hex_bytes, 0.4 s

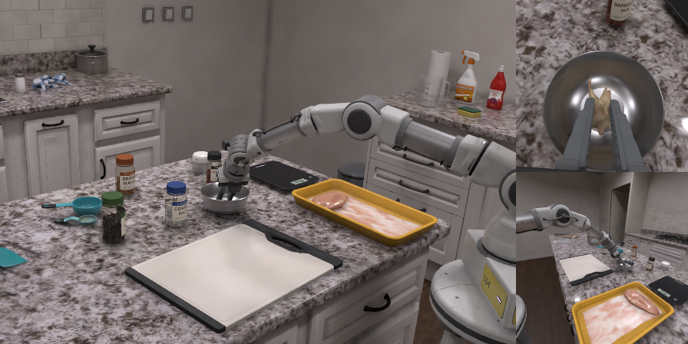R -54 681 1607, -19 79 59, 95 0 30, 20. Camera 1639, 2 35 94, 100 -6 0

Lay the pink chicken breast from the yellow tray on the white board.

8137FD7DC8008008008EA
